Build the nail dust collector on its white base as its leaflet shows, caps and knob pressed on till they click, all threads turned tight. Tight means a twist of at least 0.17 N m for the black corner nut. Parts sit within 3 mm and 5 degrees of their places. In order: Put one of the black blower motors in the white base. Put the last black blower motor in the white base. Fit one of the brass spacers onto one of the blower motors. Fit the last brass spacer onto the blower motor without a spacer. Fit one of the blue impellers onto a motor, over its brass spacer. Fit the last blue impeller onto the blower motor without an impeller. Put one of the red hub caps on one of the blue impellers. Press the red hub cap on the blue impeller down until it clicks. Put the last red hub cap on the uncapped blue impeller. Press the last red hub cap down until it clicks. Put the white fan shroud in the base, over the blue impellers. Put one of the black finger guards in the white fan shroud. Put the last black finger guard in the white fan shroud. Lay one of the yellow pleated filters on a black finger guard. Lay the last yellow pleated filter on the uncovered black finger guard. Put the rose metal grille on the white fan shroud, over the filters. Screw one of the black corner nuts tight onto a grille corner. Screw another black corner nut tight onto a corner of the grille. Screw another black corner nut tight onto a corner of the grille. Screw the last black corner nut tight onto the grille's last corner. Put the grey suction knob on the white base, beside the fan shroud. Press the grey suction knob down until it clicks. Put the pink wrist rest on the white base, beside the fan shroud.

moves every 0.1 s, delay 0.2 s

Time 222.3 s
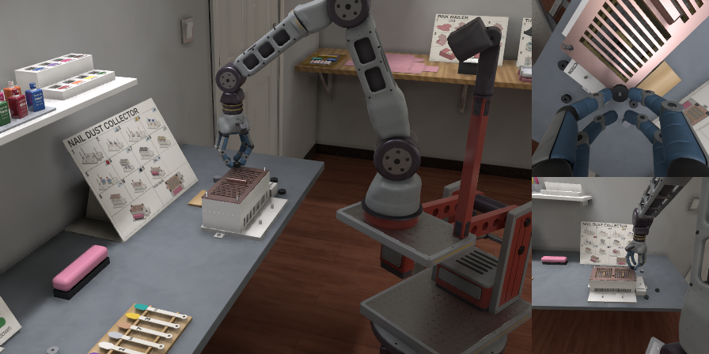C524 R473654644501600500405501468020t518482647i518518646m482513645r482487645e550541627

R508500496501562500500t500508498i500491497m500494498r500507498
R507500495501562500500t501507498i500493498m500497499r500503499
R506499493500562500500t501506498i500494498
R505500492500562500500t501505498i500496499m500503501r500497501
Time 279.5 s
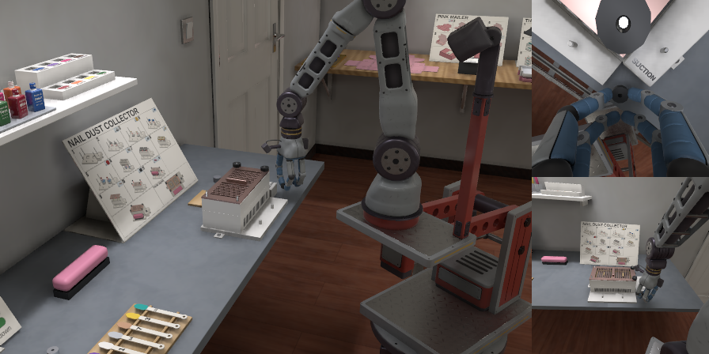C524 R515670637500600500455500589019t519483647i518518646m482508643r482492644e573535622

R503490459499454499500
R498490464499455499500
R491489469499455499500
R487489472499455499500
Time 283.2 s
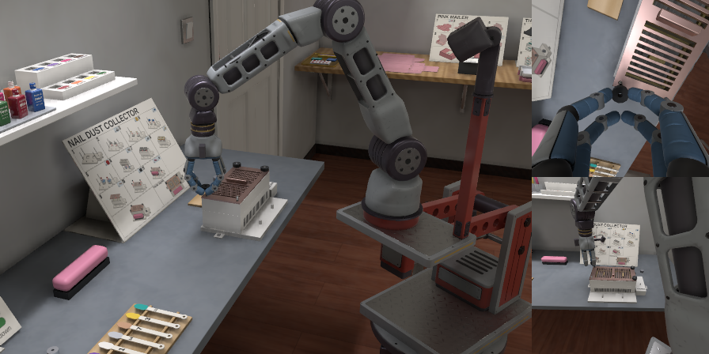C524 R457649583499600500600501504019t519483647i518518646m482508643r482492644e540546605

R500502503
R500502501
R500503500
R501503500
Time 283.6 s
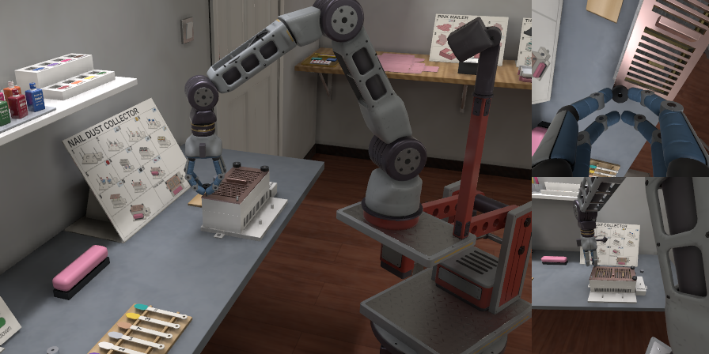C524 R457650585500600500600500504019t519483647i518518646m482508643r482492644e540546606

R500504500
R500504500
R500504500
R500504500
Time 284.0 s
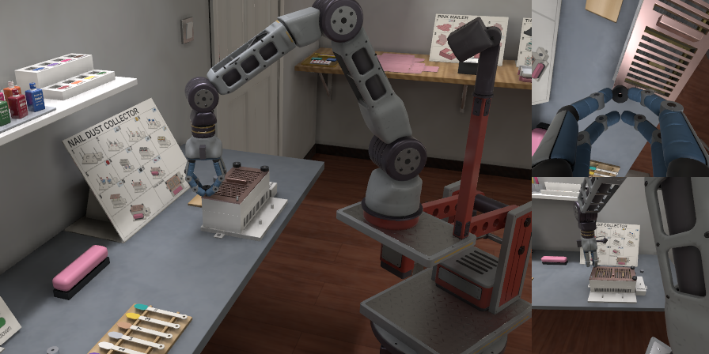C524 R457651585500600500600500504019t519483647i518518646m482508643r482492644e539546606

R500505500
R500505500
R500505500
R500504500
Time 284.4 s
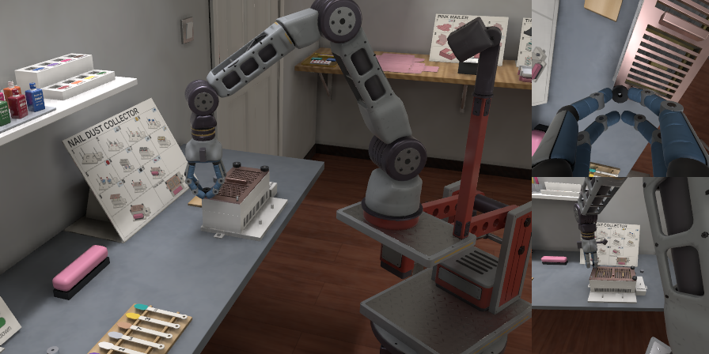C524 R457653585500600500600500504019t519483647i518517646m482508643r482492644e538547606

hold
R500500500
hold
hold
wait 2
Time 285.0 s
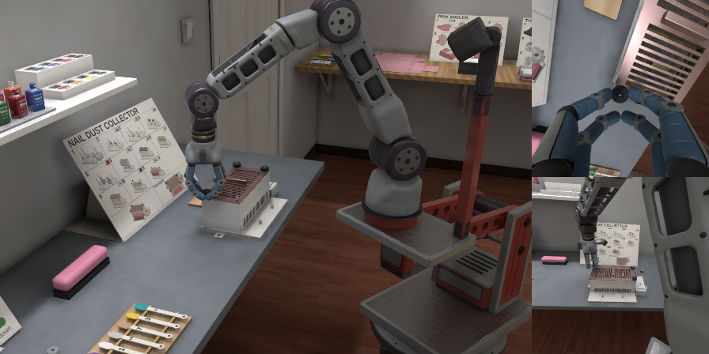C524 R457654585500600500600500503019t519483646i518517646m482508643r482492644e538547606

hold
R498500499500513499500
R496500500500528499500
R493501501500544500500
R492501503500554500500
R492501504500559500500
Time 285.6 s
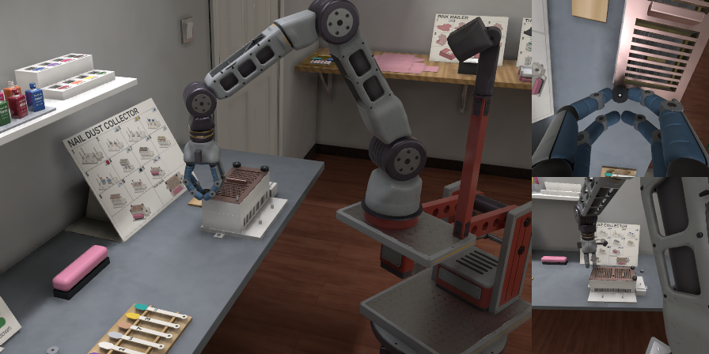C524 R456654585501600500598499479019t519483646i518517646m482508643r482492644e537548606

R493500506500560500500
R495500507501561500500
R496500508500561500500
R498500508500560500500
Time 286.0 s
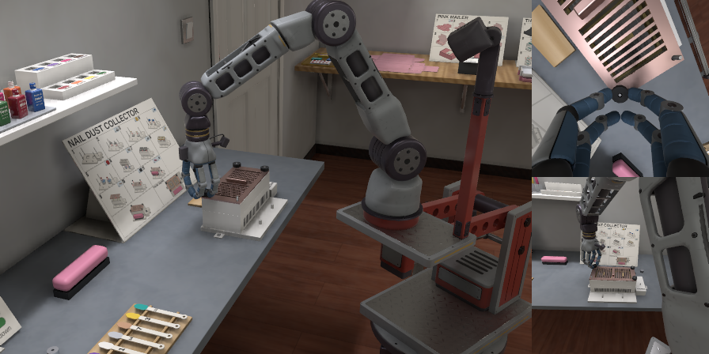C524 R453654587500600500553500415019t519483646i518517646m482508643r482492644e535549606

R500500509500560500500
R502500509501561500500
R503500508500561500500
R505500507500560500500
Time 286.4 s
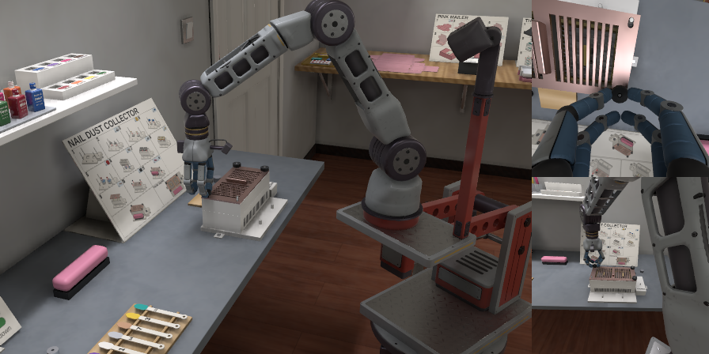C524 R453654591500600500473500404019t519482646i518517646m482508643r482492644e535549608

R506500506500560500500
R508500505501561500500
R509501503500561500500
R509500501500560500500
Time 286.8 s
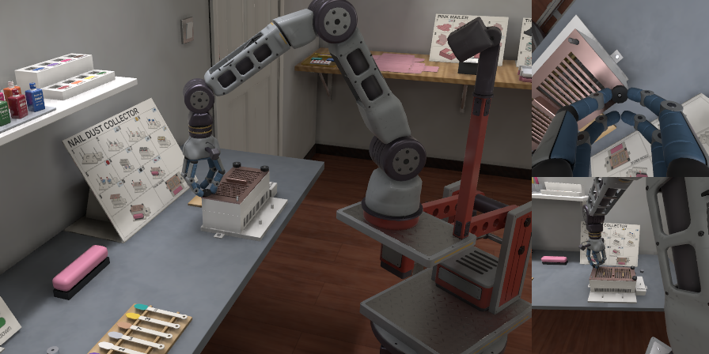C524 R455654594500600500411500455019t519482647i518517646m482508643r482492644e537547609

R509500499500560499500
R508500497500560499500
R508501496500561500500
R507500494501561500500
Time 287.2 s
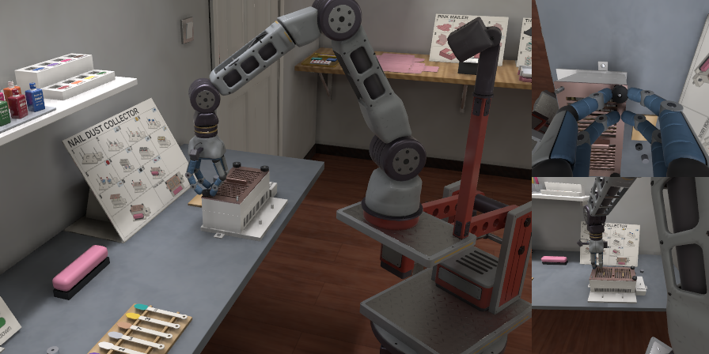C524 R459654594500600500407500536019t518482646i518517646m482508643r482492644e539546609

R506500493501560500500
R504500492500560499500
R502500491500561500500
R500501491500561500500
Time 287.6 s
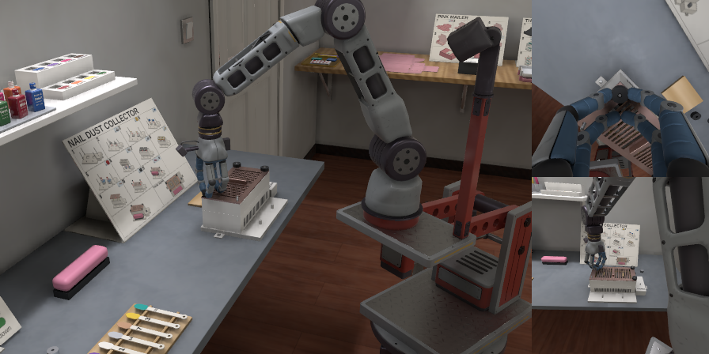C524 R461654591500600500463500593019t518482646i518517646m482508643r482492644e541545609

R499500491501560500500
R497500491500560499500
R495500492500559500500
R494500494500551500500
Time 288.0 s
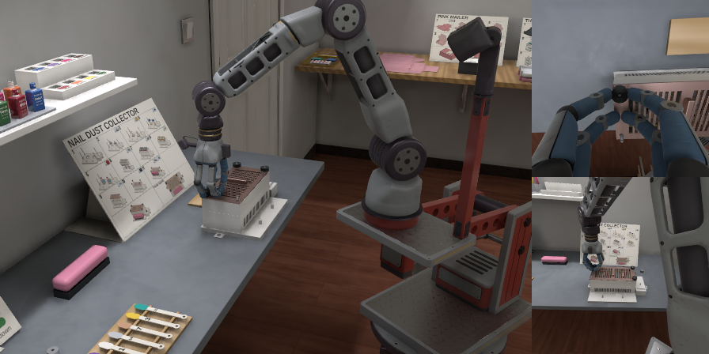C524 R461654588500600500544500590019t518482646i518517646m482508643r482492644e541545607

R495500496500540500500
R497501498500523500500
R499500499500509500500
hold
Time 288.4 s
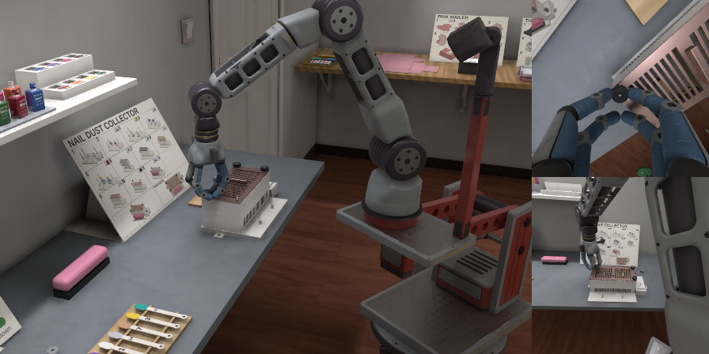C524 R459654586500600499589500545019t519483646i518517646m482508643r482492644e539546606

hold
R501500500500498500500t500505499i500492498
R501500500500496500500t500502499i500497499
R501499500500493500500t500500499i500501500
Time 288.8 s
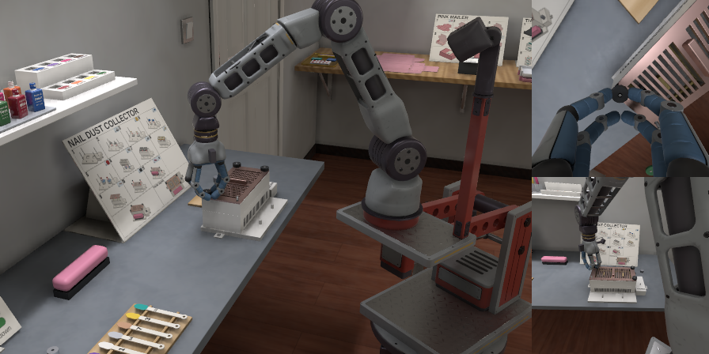C524 R459654586500600500591500542019t519483646i518517646m482508643r482492644e539546606

R502498501500488500500t500499500m500501500r500499500
R503498502500477500500i500501500m500502500r500498500
R504499504500465500500t500499500
R505500506500452500500t500497499i500503499m500504500r500496500
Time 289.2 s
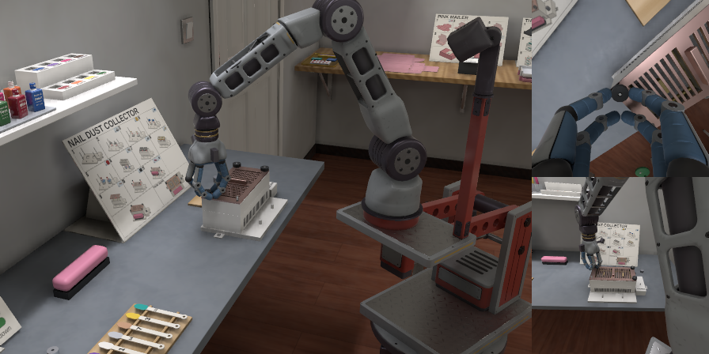C524 R460653586500600500585500553023t519481647i518519647m482509643r482492644e540546606

R505500508500443500500t500496499i500504499m500504500r500496500
R503500509500439500500t500497500i500503500m500505501r500495501
R501500509499437500500t500500501i500501501m500507502r500493502
R499500509499437500500m500507502r500493502
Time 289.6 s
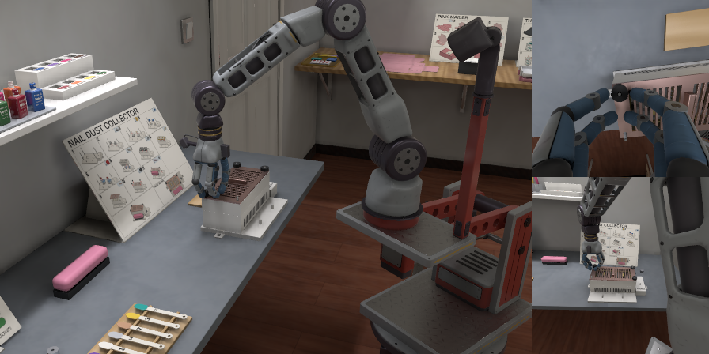C524 R461653588500600500532500595029t519477646i518522646m482513643r482487644e541545607

R498500509499437500500t500501500m500506502r500494502
R496500509500437500500r500496501
R494500508500437500500m500503501
R492500506500437501500
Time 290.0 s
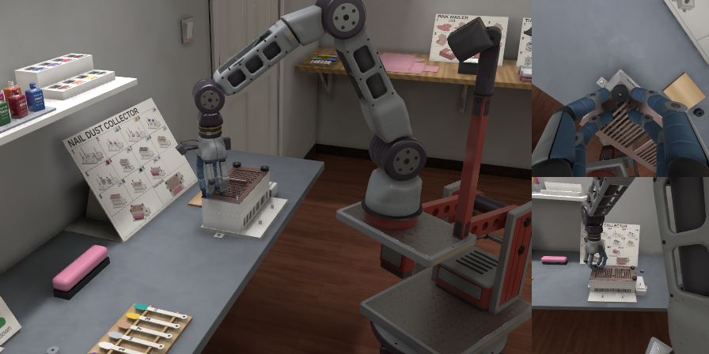C524 R461653592501600499449501586029t519478647i518523647m482520646r482480646e541545609

R491500503499437500500r500499500
R490500501499437500500
R490501500500437500500
R491500499500437501500
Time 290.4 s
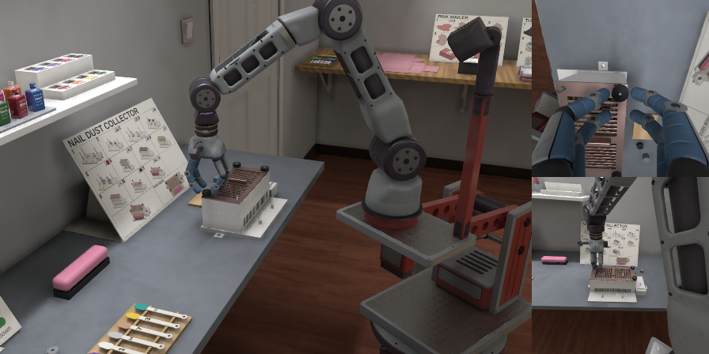C524 R458653594500600500401501517029t519478646i518523647m482522646r482478646e540546609

R491500496500437500500
R492500494499437500500
R493501492499437500500
R496500491500437500500
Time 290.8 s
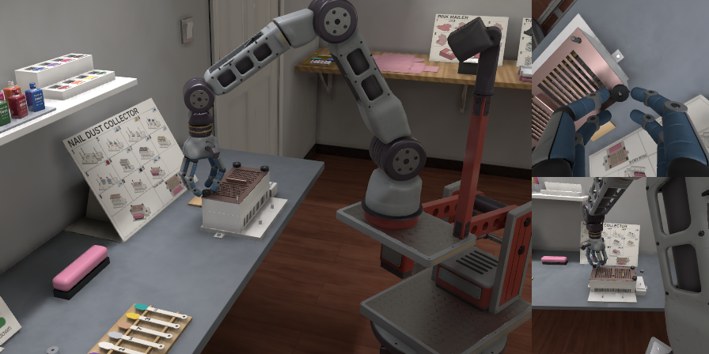C524 R454653593500600500424500435029t519478646i518523647m482522646r482478646e537547609

R498500490500437501500
R500499490500437501500
R502500491499437500500
R503500491500437500500
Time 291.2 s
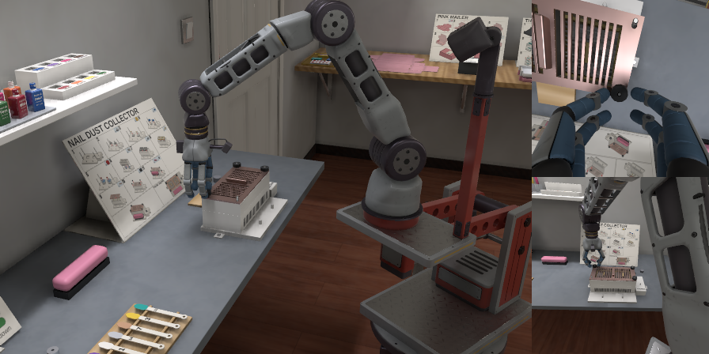C524 R453654590500600500500500400029t519478646i518523647m482522646r482478646e535549607

R505500492500437500500
R507500493500437500500
R508500496499438500500
R508501498499444500500
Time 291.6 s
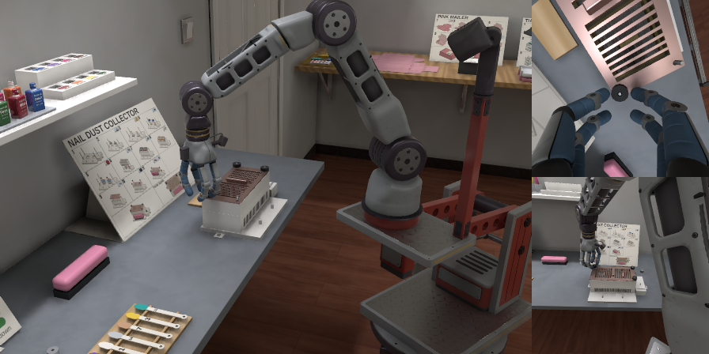C524 R454653586500600500576500435029t519478646i518523647m482522646r482478646e536548606

R508502499500453500500
R505502499500471500500
R502501500500488500500
hold
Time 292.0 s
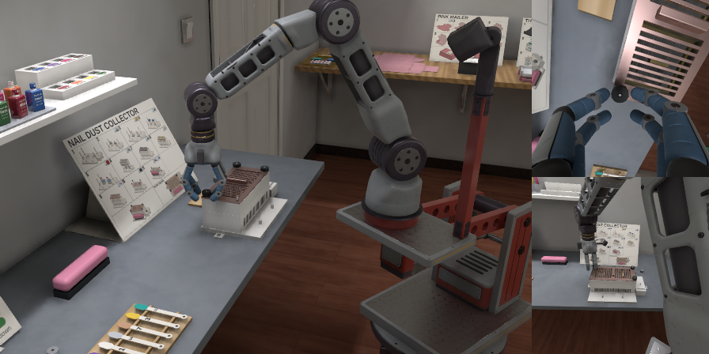C524 R457654585500600500600500502029t519478646i518523647m482522646r482478646e537547606

R500500500500500500500
hold
Rt500503500i500496500m500497500r500503500
R500500500500502500500t500505500i500495500m500495500r500504500
R499500500500506500500i500495500r500504500
R498500500500511500500t500503499i500495498m500496499r500504499
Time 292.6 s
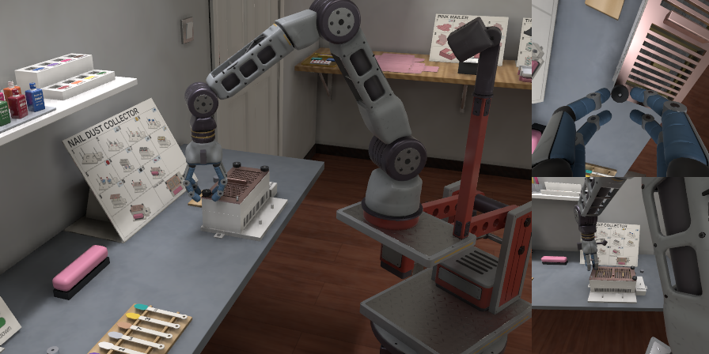C524 R457654585500600500600500507025t519480646i518521647m482521647r482479646e538547606

R496500500500522500500t500512495i500482492m500484493r500516493
R494500501500536500500t500520490i500471485m500473486r500527486
R493500503500549500500t500520491i500471486
R492500504501557500500t500520492m500485493r500515494
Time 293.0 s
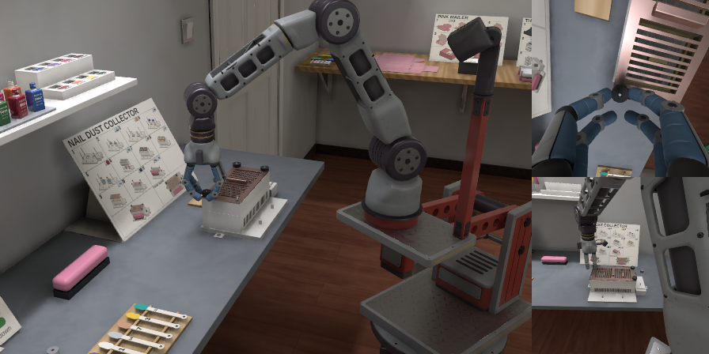C524 R456654585500600500599500485020t519482646i518518646m482509643r482491642e537547606

R493499506501561500500t500519492i500473488m500487494r500513495
R494499507500562500500t500518493i500474489m500488495r500512495
R496499509500562500500t500516494i500477491m500490496r500510496
R497500509500562499500t500513495i500480492m500493497r500506497
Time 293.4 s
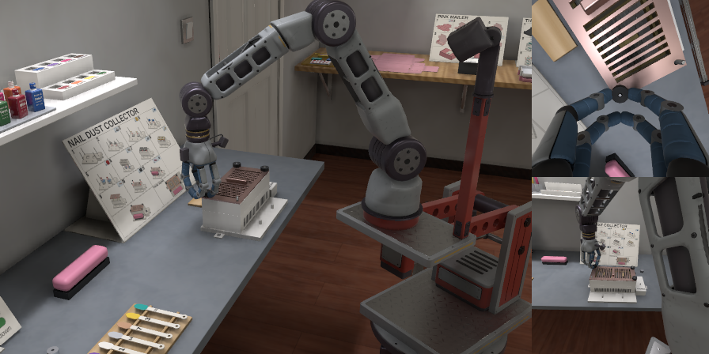C524 R453654587500600500559500419018t518483646i518517646m482506642r482495642e535549606

R499500509501562499500t500511496i500484494m500496499r500503499
R502500509501562500500t501508497i500488496m500500501r500499500
R504500509501562500500t501506498i500491497m500503501r500497501
R505500508500562500500t500505498i500494498m500505501r500495502
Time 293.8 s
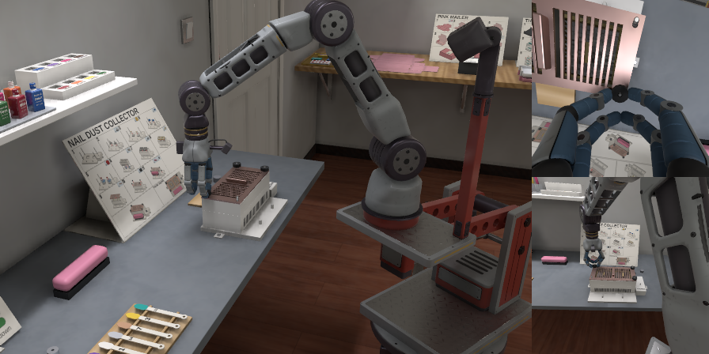C524 R453654591501600500478500402019t518483646i518517646m482506643r482494642e534549607

R507500506500562500500t500504499i500494498m500505501r500494502
R508500505500562500500t500504499
R509500503500562500500t500507498i499491497m500498500r500501500
R509500501500562500500t500508497i499489496m500496499r500505498
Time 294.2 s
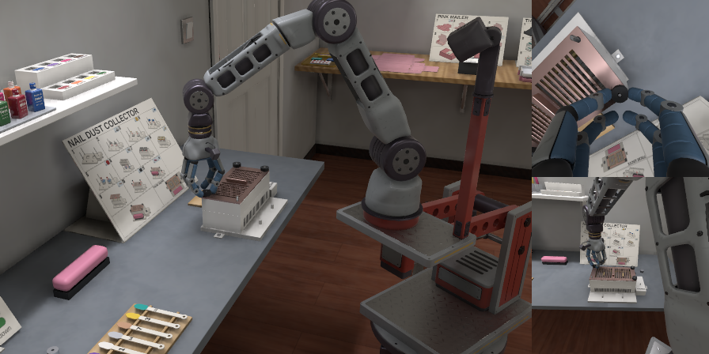C524 R455654594500600500412500452020t518482647i518518646m482511644r482488644e536548609

R510500499501562500500t500509497i499489496m500495498r500506498
R509500497501562499500t501507497i499490497m500498499r500502499
R508500495500562499500t501506498i499492498m500501501r500499501
R507500494500562500500t500505498i499493498m500503501r500497501
